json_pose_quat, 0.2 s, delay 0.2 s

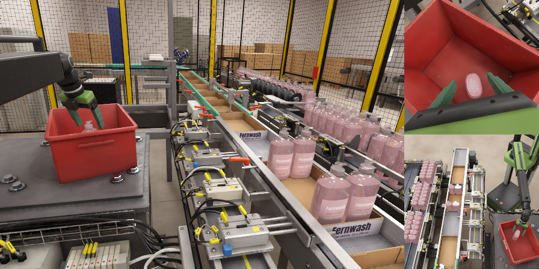R 765 654 119, 36 15 -92, 37 -93 0, 85. Camera 265 -194 425, 78 51 -36, 55 -83 3
{"arm": {"position": [0.765, 0.654, 0.119], "rotation": [0.039, -0.962, -0.185, -0.195], "gripper": 0.085}}

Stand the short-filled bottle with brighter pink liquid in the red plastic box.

{"arm": {"position": [0.765, 0.654, 0.166]}}
